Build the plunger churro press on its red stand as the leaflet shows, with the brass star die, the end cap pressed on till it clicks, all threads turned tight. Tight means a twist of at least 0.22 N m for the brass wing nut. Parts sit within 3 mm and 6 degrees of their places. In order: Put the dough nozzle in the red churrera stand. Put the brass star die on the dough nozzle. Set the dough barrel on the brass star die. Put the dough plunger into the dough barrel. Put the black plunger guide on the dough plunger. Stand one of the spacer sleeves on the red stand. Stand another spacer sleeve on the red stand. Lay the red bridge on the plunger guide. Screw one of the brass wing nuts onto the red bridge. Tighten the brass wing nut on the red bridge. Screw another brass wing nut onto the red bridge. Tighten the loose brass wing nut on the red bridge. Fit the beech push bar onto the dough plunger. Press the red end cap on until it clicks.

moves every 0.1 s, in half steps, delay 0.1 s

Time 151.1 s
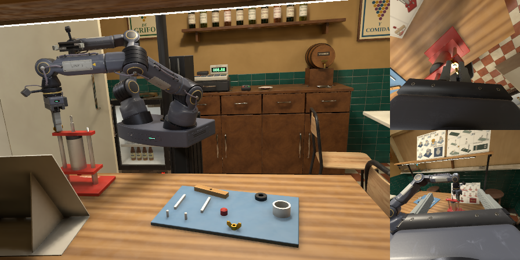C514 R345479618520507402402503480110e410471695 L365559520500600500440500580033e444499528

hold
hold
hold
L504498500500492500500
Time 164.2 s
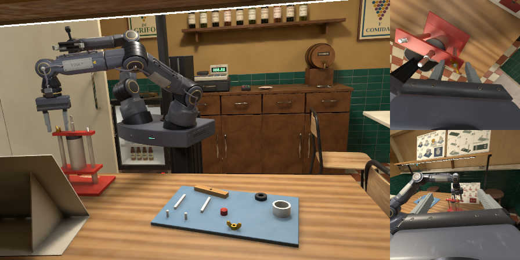C514 R345479618520507402402503480110e410471695 L365559520500600500403500476050e443495531

L504466500500500500492
L500440496500498500500
L497422488500494500500
L504418472500490500500
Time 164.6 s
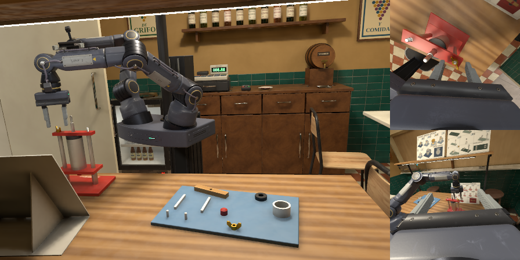C514 R345479618520507402402503480110e410471695 L365551519500600500403500475050e442493534

L517428455500486500500
L542456441500484500500
L567482433500484500500
L583508433500482500500e575486456
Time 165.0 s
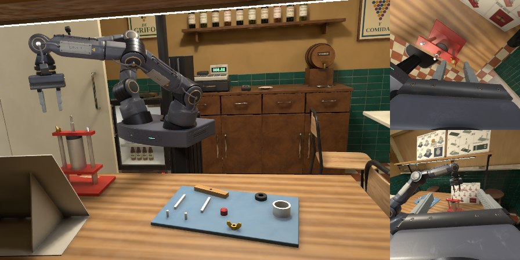C514 R345479618520507402402503480110e410471695 L370538509500600500406500465042e446490532

L591524437500480500500
L594534441500480500500
L592538445500480500500
L592542449500480500500
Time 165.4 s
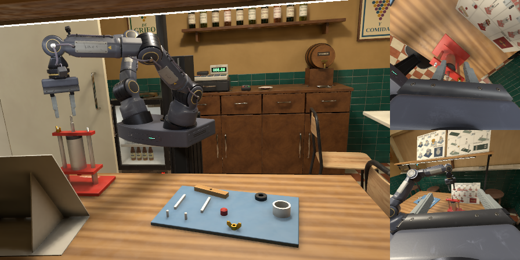C514 R346479618520507402402503480110e410471695 L389544495500600500412500452042e464487524

L594546449500480500500
L594548449500480500500
L592548451500480500500
L592548451500480500500
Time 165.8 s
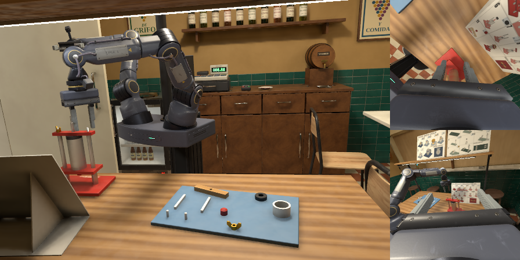C514 R346479618520507402402503480110e410471695 L409554484500600500421500439042e479486521

L591546453500480500500e557510488
L592550451500480500500
L591548453500482500500
L591548453500482500500
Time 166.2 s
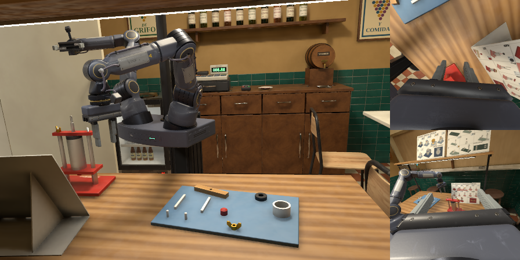C514 R346479618520507402402503480110e410471695 L428565473500600500431500428042e490488519

L593550453500480500500
L592552451500480500500
L590550451500480500500
L590548451500480500500
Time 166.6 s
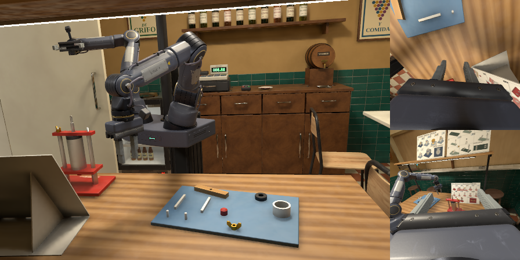C514 R346478618520507402402503480110e410471695 L448576463500600500442500419042e499492516

L588548451498480500500
L588546449498480500500
L588546447500480498500e529546482
L590544443500484498500
